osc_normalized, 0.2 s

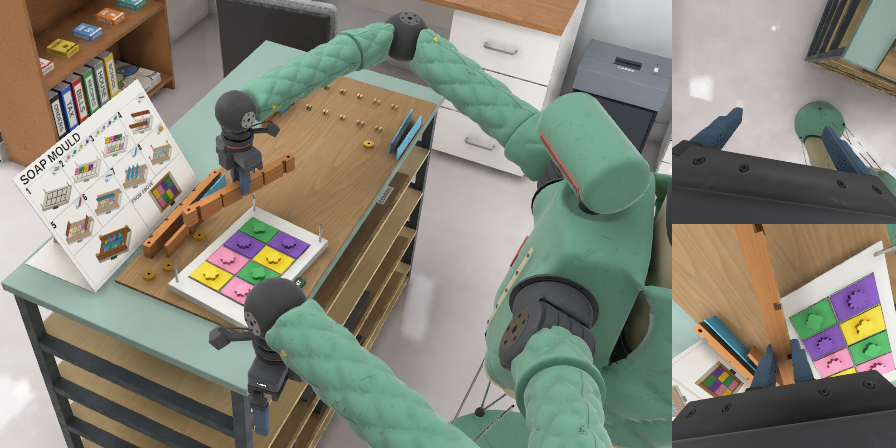R 790 -75 131, -1 -2 -100, -87 49 -1, 19. L 467 510 263, 0 0 -100, 0 -100 0, 110. Base. Camera 202 1159 1289, 20 -70 -68, -95 -32 5

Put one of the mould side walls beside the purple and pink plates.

[0.060, 0.330, 0.001, -0.006, 0.009, 0.228, 0.99, 0.000, 0.000, 0.000, 0.000, 0.000, 0.000, -1.00, 0.000, 0.000, 0.000]
